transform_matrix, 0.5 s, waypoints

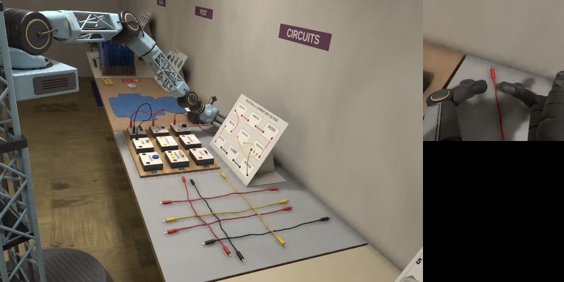R 1028 -105 37, 75 -32 -57, -29 -95 16, 23, tips 0 -24 158, 30 125 157, 0 22 160, -30 121 160. Base. Camera -431 -1201 712, 72 58 -39, 65 -76 8
matrix: 0.594 -0.287 0.752 1.028 -0.047 -0.945 -0.323 -0.105 0.803 0.156 -0.575 0.037; gripper: 0.023; thumb: 0.000 -0.024 0.158; index: 0.030 0.125 0.157; middle: 0.000 0.022 0.160; ring: -0.030 0.121 0.160
base: 0.000 0.000 0.000

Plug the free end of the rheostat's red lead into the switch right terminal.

matrix: 0.593 -0.301 0.747 1.066 -0.055 -0.941 -0.335 -0.119 0.803 0.158 -0.575 0.011; index: 0.030 0.125 0.156; ring: -0.030 0.126 0.156
